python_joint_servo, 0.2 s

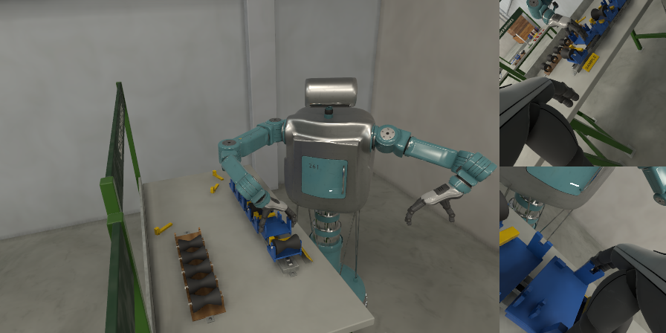R joints 97 25 -93 68 128 -85 -89, 500 -98 107, 0 0 -100, -65 76 0, 96, tips 15 -16 121, 21 110 122, 5 103 126. L joints 55 75 -25 94 111 -91 -52, 437 400 191, 0 0 -100, -34 94 0, 96, tips 15 22 118, 21 -115 119, 5 -115 120. Torso joints 278. Base. Camera 1526 253 849, -83 -36 -42, -38 92 -5
right.servo_j([1.702, 0.428, -1.623, 1.194, 2.226, -1.486, -1.560])
right.gripper.move(0.096)
right.move_thumb(0.015, -0.016, 0.121)
right.move_index(0.021, 0.110, 0.122)
right.move_middle(0.005, 0.103, 0.126)
left.servo_j([0.966, 1.305, -0.442, 1.648, 1.945, -1.592, -0.899])
left.gripper.move(0.096)
left.move_thumb(0.015, 0.022, 0.118)
left.move_index(0.021, -0.115, 0.119)
left.move_middle(0.005, -0.115, 0.120)
torso.move(0.278)
base.move(0.000, 0.000, 0.000)

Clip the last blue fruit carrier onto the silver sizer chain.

right.servo_j([1.696, 0.427, -1.622, 1.189, 2.226, -1.486, -1.564])
right.gripper.move(0.092)
right.move_thumb(0.014, -0.007, 0.124)
right.move_index(0.021, 0.102, 0.125)
right.move_middle(0.005, 0.097, 0.126)
left.servo_j([0.965, 1.306, -0.442, 1.649, 1.946, -1.592, -0.900])
left.move_thumb(0.016, 0.022, 0.118)
